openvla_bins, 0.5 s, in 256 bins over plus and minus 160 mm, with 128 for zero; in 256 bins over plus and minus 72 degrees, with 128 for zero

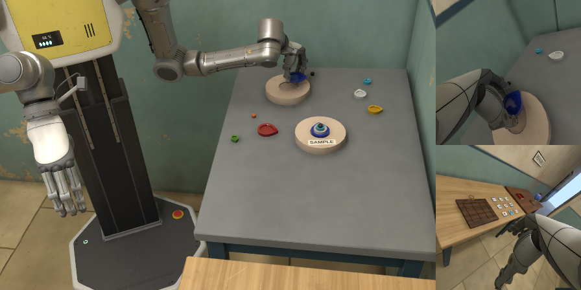R -284 81 971, 9 75 65, 30 61 -74, 104, tips 9 -10 133, 25 112 135, 7 113 135, -11 113 131. L 257 -236 1645, 10 75 65, -63 55 -54, 50, tips 13 -18 134, 26 -84 135, 7 -84 135, -11 -46 61. Base. Camera 984, -9 -75 -65

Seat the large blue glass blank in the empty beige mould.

128 128 128 128 128 128 255 128 128 128 128 128 128 128 128 128 128 128 128 114 141 134 128 129 129 85 128 128 128 128 128 128 128 129 128 128 128 128 128 128 128
